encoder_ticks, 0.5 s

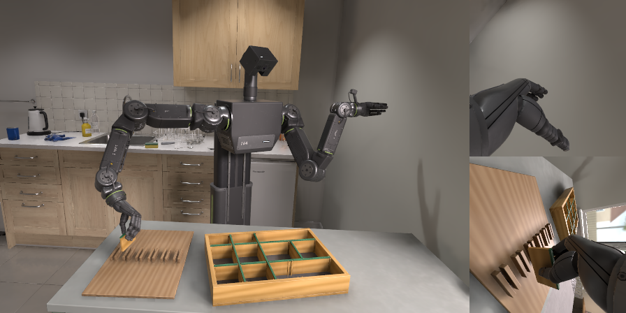R joints 37 100 -85 78 -2 41 23, 348 -608 77, 46 -27 -85, 41 91 -6, 2, tips 13 32 104, 18 48 106, 3 44 105, -10 41 102, -23 42 92. L joints 39 -4 21 138 118 72 -92, 398 476 482, 77 63 3, 63 -77 0, 81, tips 13 10 103, 18 -89 104, 3 -90 105, -11 -90 102, -24 -88 86. Torso joints 800. Base. Camera 1294 -730 578, -86 45 -24, 46 89 3
2472,3184,1086,2939,2021,2514,2310,2,13,32,104,18,48,106,3,44,105,-10,41,102,-23,42,92,2496,2003,2291,3615,3390,2862,1006,81,13,10,103,18,-89,104,3,-90,105,-11,-90,102,-24,-88,86,800,0,0,2048

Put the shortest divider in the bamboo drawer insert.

2464,3229,1132,2975,1979,2528,2369,0,12,36,103,18,46,105,3,42,104,-10,41,101,-23,42,92,2496,2003,2290,3614,3389,2862,1006,81,13,10,103,18,-89,104,3,-90,105,-11,-90,102,-24,-88,86,800,0,0,2048
